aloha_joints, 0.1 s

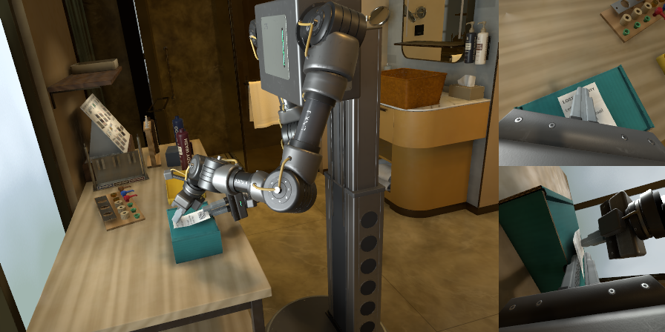R joints -13 -7 -54 77 55 13 -87, 392 -3 94, 99 0 -14, 14 0 99, 10. L joints 23 14 -56 96 -24 -61 51, 488 -4 93, 48 -33 -81, -57 -82 0, 0. Torso joints 918. Base. Camera 501 1094 641, -22 -91 -35, -96 26 -9
[0.395, 0.244, -0.973, 1.675, -0.426, -1.071, 0.895, 0.00, -0.231, -0.119, -0.948, 1.350, 0.962, 0.220, -1.512, 0.09, 0.918, 0.000, 0.000, 0.000]

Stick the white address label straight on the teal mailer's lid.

[0.394, 0.241, -0.973, 1.659, -0.432, -1.066, 0.894, 0.00, -0.261, -0.112, -0.964, 1.377, 0.976, 0.232, -1.525, 0.14, 0.918, 0.000, 0.000, 0.000]
